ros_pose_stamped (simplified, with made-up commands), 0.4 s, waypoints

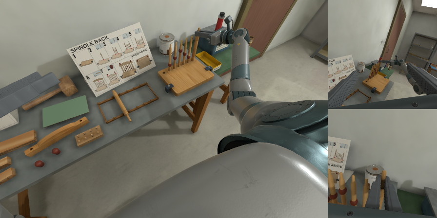R 744 -668 225, 94 16 -29, 17 -99 0, 9. L 478 65 456, 38 -92 -7, -82 -37 44, 128. Base. Camera 113 -37 706, 48 -30 -82, -53 -85 0
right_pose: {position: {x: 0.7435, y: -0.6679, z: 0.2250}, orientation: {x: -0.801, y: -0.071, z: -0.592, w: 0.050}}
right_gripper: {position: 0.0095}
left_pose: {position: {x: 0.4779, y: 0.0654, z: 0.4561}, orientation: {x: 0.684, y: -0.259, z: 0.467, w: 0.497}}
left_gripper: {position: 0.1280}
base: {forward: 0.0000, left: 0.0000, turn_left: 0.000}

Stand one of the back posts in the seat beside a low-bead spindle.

right_pose: {position: {x: 0.7449, y: -0.6673, z: 0.2207}, orientation: {x: -0.811, y: -0.073, z: -0.579, w: 0.051}}
right_gripper: {position: 0.0000}
left_pose: {position: {x: 0.4776, y: 0.0635, z: 0.4565}, orientation: {x: 0.684, y: -0.260, z: 0.467, w: 0.496}}
